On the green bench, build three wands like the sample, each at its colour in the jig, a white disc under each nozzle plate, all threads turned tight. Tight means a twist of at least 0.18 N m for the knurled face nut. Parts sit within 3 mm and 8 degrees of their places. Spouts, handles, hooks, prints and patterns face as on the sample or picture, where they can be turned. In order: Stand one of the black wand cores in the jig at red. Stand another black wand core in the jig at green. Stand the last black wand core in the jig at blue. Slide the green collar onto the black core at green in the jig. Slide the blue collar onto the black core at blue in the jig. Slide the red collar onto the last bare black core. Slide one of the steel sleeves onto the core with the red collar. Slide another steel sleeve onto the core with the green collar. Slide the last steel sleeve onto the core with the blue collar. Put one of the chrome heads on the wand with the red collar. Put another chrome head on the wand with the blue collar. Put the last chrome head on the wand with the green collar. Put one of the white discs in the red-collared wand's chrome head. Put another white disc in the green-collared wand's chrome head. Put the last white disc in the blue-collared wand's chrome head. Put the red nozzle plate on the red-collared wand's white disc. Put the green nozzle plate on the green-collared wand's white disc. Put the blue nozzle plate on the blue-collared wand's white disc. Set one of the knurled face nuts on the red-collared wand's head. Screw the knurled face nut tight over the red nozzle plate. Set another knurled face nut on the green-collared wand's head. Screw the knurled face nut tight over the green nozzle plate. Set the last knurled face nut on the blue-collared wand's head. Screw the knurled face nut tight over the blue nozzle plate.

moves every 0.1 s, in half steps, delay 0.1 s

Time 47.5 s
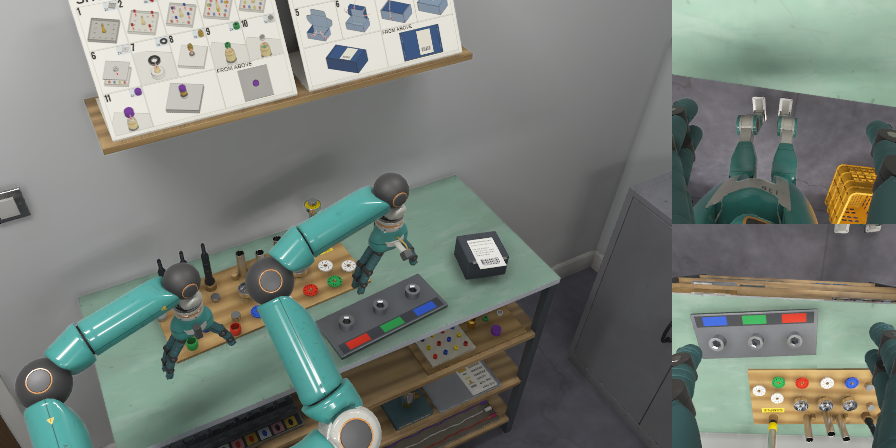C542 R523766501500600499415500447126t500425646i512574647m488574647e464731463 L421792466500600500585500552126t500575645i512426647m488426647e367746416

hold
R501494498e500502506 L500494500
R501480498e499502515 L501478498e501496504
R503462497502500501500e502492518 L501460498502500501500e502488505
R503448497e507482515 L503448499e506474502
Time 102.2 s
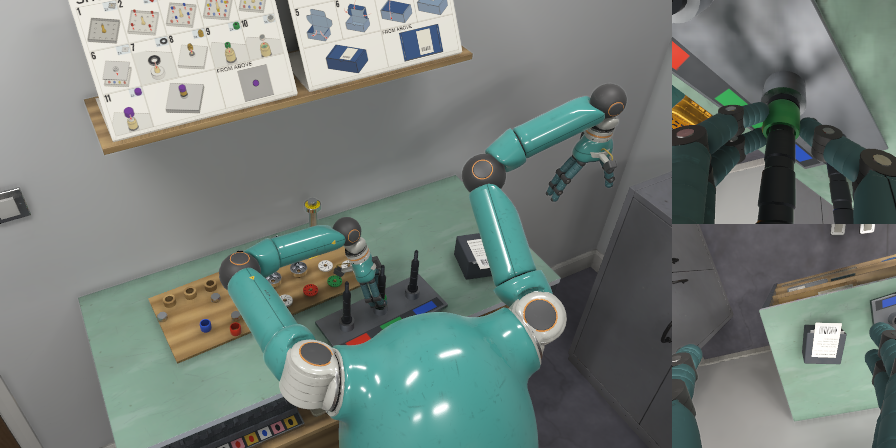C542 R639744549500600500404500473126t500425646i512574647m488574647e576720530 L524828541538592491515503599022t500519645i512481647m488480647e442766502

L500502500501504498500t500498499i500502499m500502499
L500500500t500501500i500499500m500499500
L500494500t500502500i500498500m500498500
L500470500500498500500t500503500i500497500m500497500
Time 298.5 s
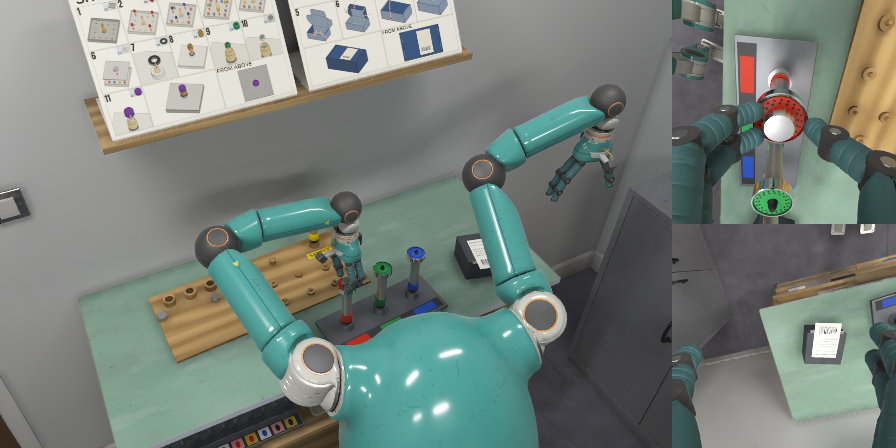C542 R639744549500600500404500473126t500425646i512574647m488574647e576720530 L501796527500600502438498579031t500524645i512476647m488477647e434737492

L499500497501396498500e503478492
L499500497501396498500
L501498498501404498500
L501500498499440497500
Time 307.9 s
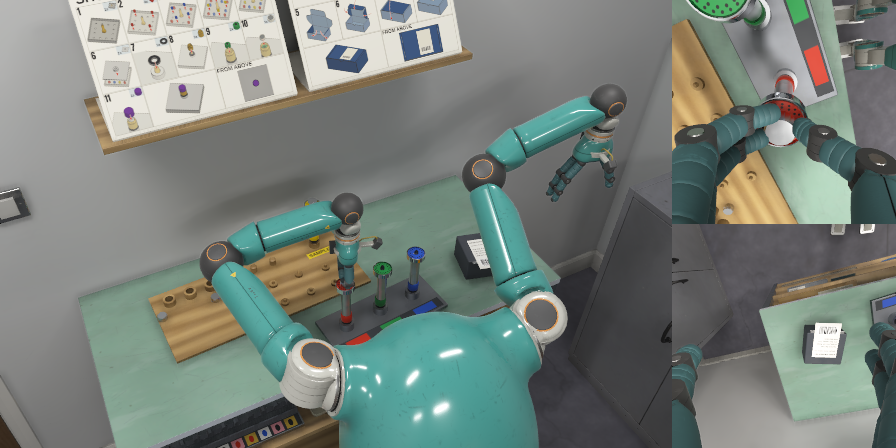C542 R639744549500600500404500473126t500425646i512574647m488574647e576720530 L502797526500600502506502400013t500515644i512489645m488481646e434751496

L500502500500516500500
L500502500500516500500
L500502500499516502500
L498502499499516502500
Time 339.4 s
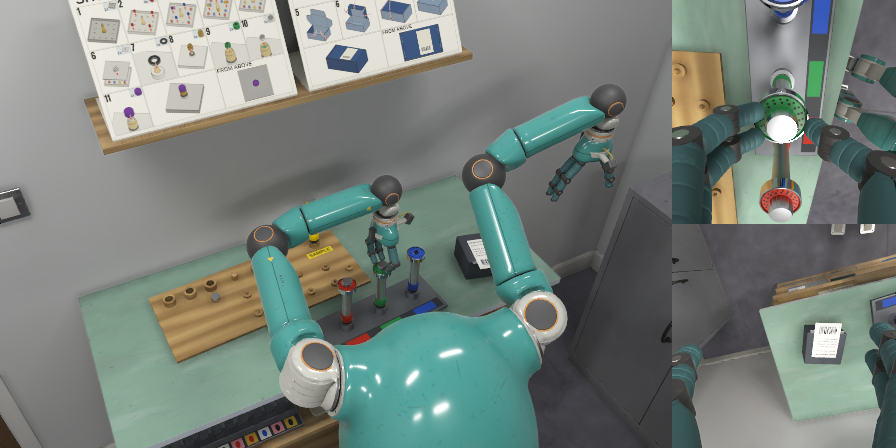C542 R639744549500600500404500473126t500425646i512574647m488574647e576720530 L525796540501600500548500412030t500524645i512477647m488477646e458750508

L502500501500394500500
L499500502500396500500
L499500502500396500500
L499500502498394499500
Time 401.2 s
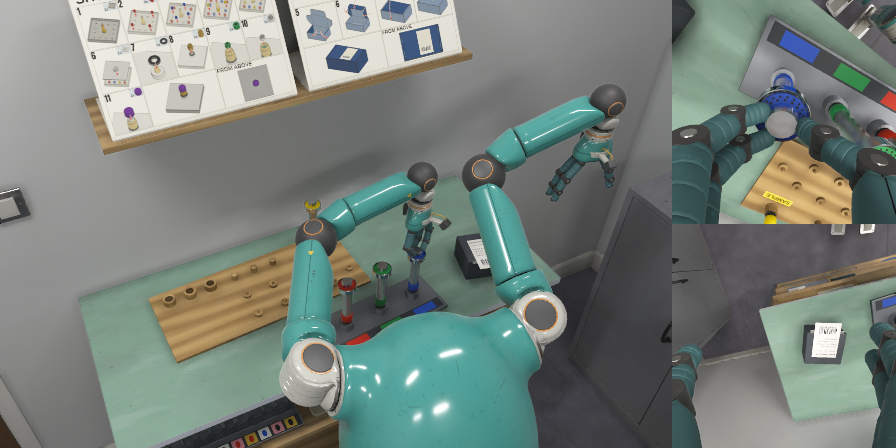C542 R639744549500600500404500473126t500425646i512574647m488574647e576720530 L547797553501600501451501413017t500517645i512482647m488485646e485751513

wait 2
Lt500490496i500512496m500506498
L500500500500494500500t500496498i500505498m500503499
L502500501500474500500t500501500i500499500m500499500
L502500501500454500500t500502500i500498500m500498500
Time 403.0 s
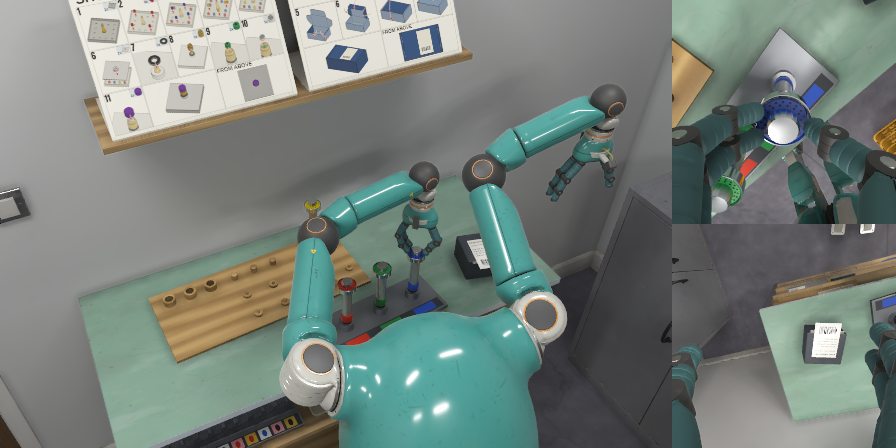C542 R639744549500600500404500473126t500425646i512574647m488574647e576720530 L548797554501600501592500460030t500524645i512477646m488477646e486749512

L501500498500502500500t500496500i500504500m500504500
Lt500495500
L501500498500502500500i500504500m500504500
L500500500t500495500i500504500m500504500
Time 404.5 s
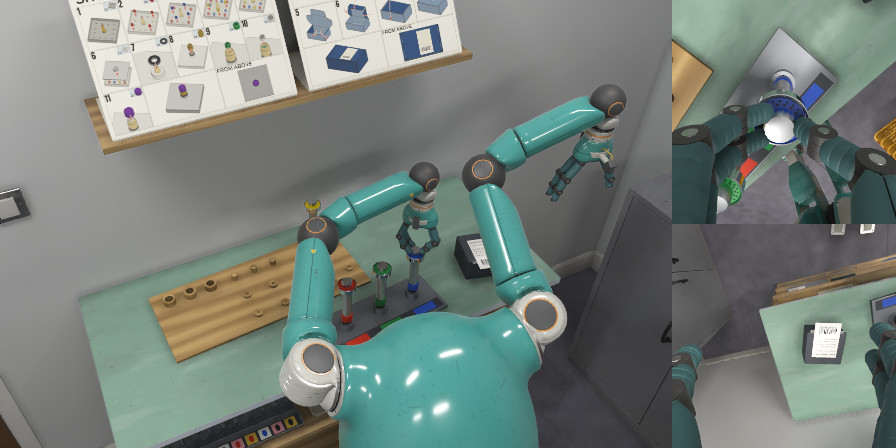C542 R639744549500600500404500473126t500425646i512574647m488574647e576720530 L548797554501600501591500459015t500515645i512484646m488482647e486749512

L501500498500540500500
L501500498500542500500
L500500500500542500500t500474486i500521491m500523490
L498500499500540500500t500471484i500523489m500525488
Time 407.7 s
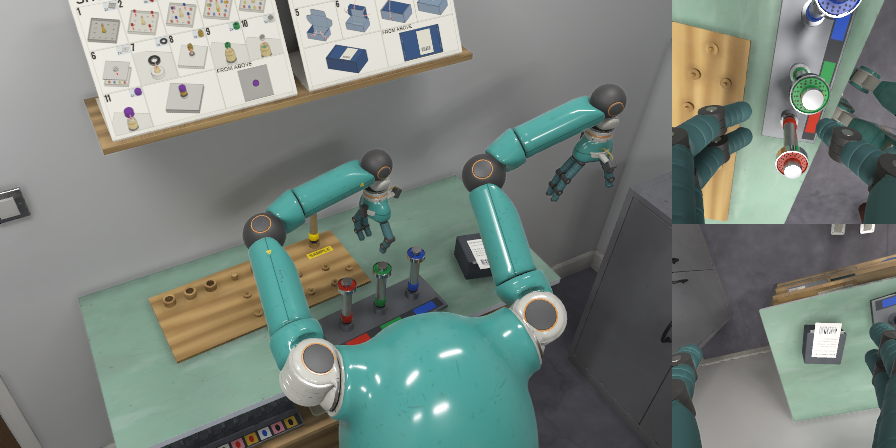C542 R639744549500600500404500473126t500425646i512574647m488574647e576720530 L519782545500600500562500422050t500534645i512467646m488467647e457740506

hold
hold
hold
hold
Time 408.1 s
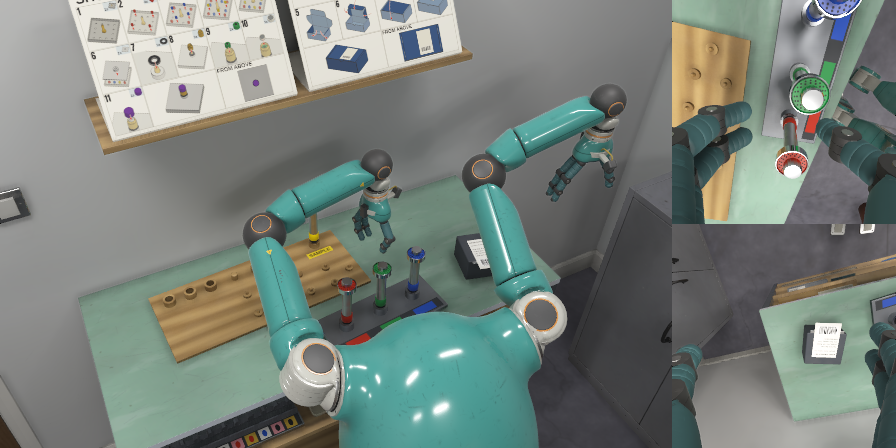C542 R639744549500600500404500473126t500425646i512574647m488574647e576720530 L519782545500600500562500422050t500534645i512467646m488467647e457740506

done
